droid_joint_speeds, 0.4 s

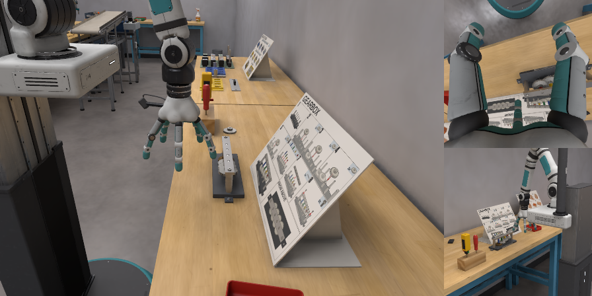R joints 11 26 139 -2 15 -31, 388 -65 1004, 0 -1 -100, 93 38 -1, 158, tips 0 -90 147, 86 -28 147, 53 73 147, -53 73 147, -85 -28 147. Torso joints 866. Base. Camera 481 -791 1372, 2 90 -44, 100 -1 3

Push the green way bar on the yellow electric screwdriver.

[-0.63, 0.15, -0.25, -0.02, 0.11, 1.59, 0.00, 0.000, 0.000, 0.000, 0.000, 0.000, 0.000, 0.000, 0.000, 0.000, 0.000, 0.000, 0.000, 0.000, 0.000, 0.000, 0.000, 0.000, 0.000, 0.000]
